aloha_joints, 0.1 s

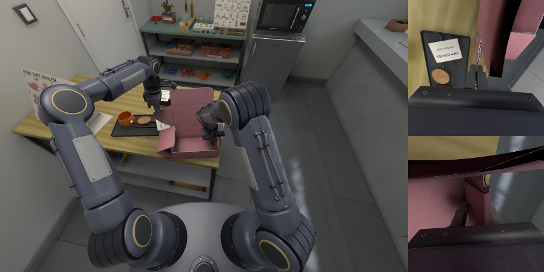R joints -38 61 -24 88 -16 48 31, 496 -67 31, 3 -26 -97, 8 -96 26, 35. L joints 12 48 31 65 -42 89 -63, 558 221 182, -15 4 -99, -99 -9 15, 2. Torso joints 553. Base. Head 0 54. Camera 46 1 717, 58 0 -81, 0 -100 0
[0.201, 0.836, 0.537, 1.137, -0.732, 1.547, -1.100, 0.02, -0.660, 1.067, -0.413, 1.533, -0.279, 0.831, 0.534, 0.32, 0.553, 0.000, 0.000, 0.000, -0.001, 0.949]

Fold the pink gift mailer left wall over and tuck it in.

[0.155, 0.906, 0.537, 1.016, -0.773, 1.577, -1.219, 0.00, -0.663, 1.076, -0.428, 1.516, -0.240, 0.859, 0.604, 0.32, 0.553, 0.000, 0.000, 0.000, -0.002, 0.947]
